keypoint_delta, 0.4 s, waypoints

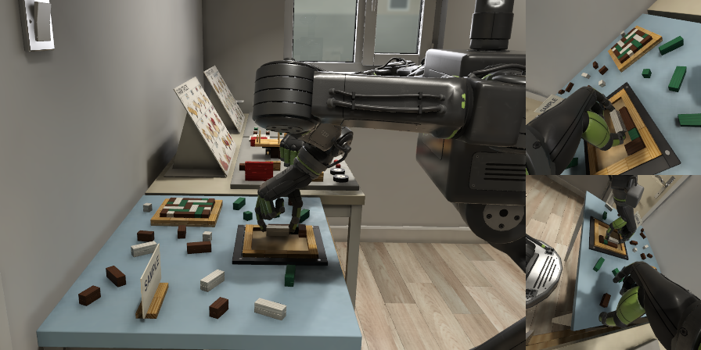R 104 344 1171, 0 100 0, -48 0 -88, 44, tips 15 6 124, 15 87 125, 6 43 74, -10 40 66, -21 39 59. L 34 387 947, 0 100 0, 100 0 -3, 28, tips 15 -17 124, 15 -74 125, 6 -45 63, -10 -43 56, -22 -42 51. Base. Camera 419, 0 28 96, 100 -1 0

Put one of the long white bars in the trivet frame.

R500500500502500504498500496t500500500i500500500m500501499r500501499l500500500 L501504502484500502514500501t500491499i501509499m500500500r500500500l501500500 B500500500
